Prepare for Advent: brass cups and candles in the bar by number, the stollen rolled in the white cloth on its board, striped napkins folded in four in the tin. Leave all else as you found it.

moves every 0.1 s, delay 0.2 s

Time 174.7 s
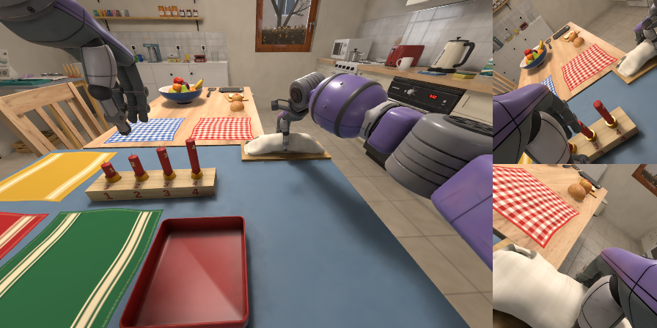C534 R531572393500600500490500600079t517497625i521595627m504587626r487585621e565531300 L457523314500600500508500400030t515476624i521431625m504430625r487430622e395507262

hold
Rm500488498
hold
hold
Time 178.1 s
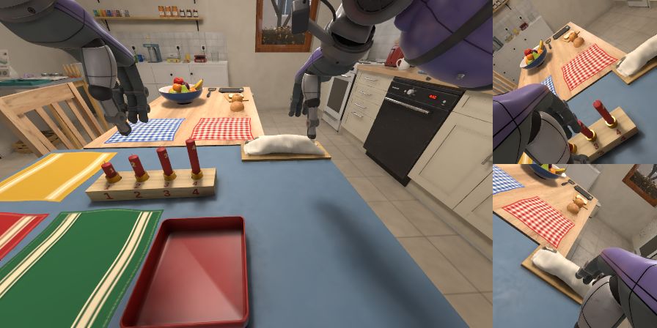C535 R529529333500600501496499600096t515488623i521606624m504607626r487606621e594508279 L456520312500600500505500400030t515476624i521431625m504430625r487430622e393505262

R498493482
R499496487
R500498494
R500499498
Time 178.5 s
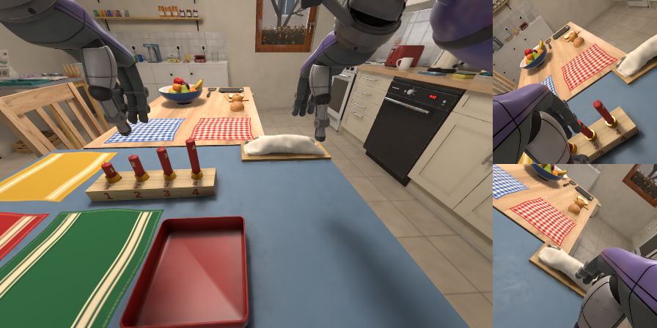C535 R528526324500600500496500600096t515488623i521606624m504607626r487606621e596507277 L456521312500600500505500400030t515476624i521431625m504430625r487430622e393505262

hold
hold
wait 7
B499503500
B498506500
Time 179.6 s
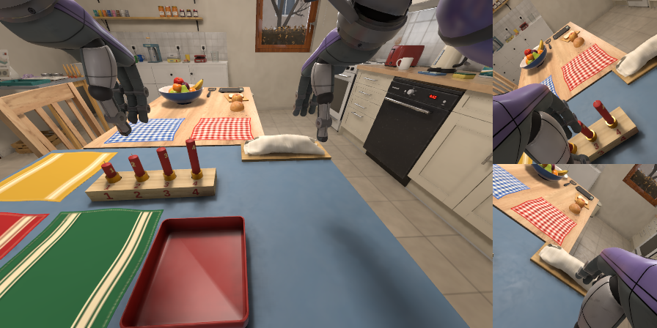C534 R528524329500600500492500600096t515488623i521606624m504607626r487606621e596505285 L455519315500600500508500400030t515476624i521431625m504430625r487430622e395503263

B497510500
B496513500
B495517500
B494520500
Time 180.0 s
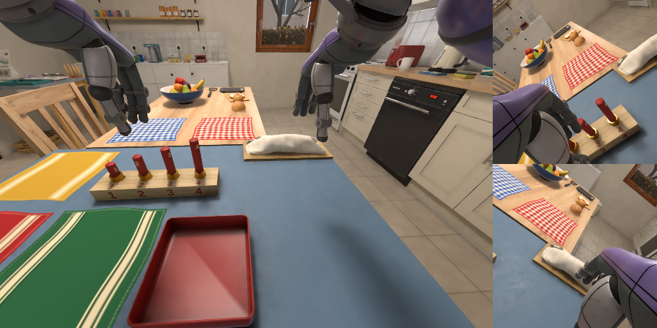C535 R527529324500600500495500600096t515488623i521606624m504607626r487606621e595510277 L455524312500600500506500400030t515476624i521431625m504430625r487430622e393508261

B493523500
B492526500
B492528500
B491531500
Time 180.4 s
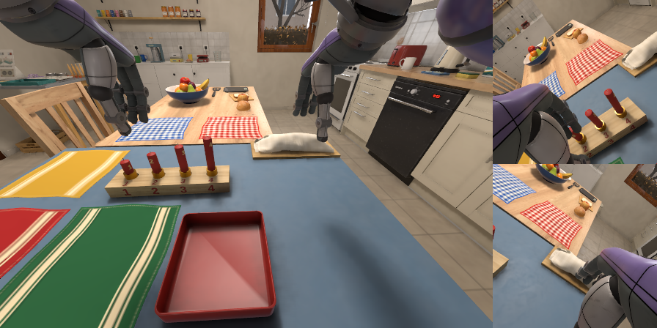C535 R526529327500600500495500600096t515488623i521606624m504607626r487606621e593510280 L453524315500600500505500400030t515476624i521431625m504430625r487430622e391508265

B490534500
B490536500
B489537500
B489538500
